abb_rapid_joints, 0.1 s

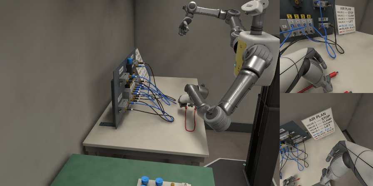R joints 86 113 -80 88 -53 84 -129, 464 -497 464, -13 74 -66, 60 -47 -64, 12, tips 16 31 122, 18 71 124, 7 47 80, -11 43 71. L joints 30 38 -57 121 -156 55 -102, 421 -45 36, -12 -55 -83, -98 21 0, 12, tips 16 -31 122, 18 -71 124, 7 -47 80, -11 -43 71. Torso joints 743. Base. Camera 471 1555 759, 16 -91 -37, -99 -17 0
T_ROB_R: MoveAbsJ [85.7,112.9,-80.1,87.5,-53.5,84.3,-128.7], vmax, fine, tool0;
T_ROB_R: g_MoveTo 12.1;
T_ROB_R: Set_thumb [16.4,30.7,122.2];
T_ROB_R: Set_index [17.7,71.1,123.5];
T_ROB_R: Set_middle [6.8,46.9,80.4];
T_ROB_R: Set_ring [-10.9,43.5,71.4];
T_ROB_L: MoveAbsJ [30.0,37.7,-57.3,121.0,-156.3,55.3,-101.8], vmax, fine, tool0;
T_ROB_L: g_MoveTo 12.1;
T_ROB_L: Set_thumb [16.4,-30.5,121.8];
T_ROB_L: Set_index [17.8,-70.7,123.6];
T_ROB_L: Set_middle [6.7,-47.0,80.1];
T_ROB_L: Set_ring [-10.7,-43.4,71.2];
Set_torso [743.5];
Set_base [0.0,0.0,0.0];

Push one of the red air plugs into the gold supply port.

T_ROB_R: MoveAbsJ [85.8,112.9,-80.1,87.6,-53.5,84.3,-128.6], vmax, fine, tool0;
T_ROB_R: Set_thumb [16.3,30.2,122.2];
T_ROB_R: Set_index [17.6,71.5,123.6];
T_ROB_R: Set_middle [6.8,47.0,80.6];
T_ROB_R: Set_ring [-10.9,43.5,71.1];
T_ROB_L: MoveAbsJ [27.5,33.9,-57.4,119.6,-162.3,57.1,-99.7], vmax, fine, tool0;
T_ROB_L: Set_thumb [16.1,-30.3,121.8];
T_ROB_L: Set_index [17.5,-70.8,123.6];
T_ROB_L: Set_middle [6.6,-46.8,80.7];
T_ROB_L: Set_ring [-10.7,-43.4,71.3];
Set_base [0.2,0.0,0.0];
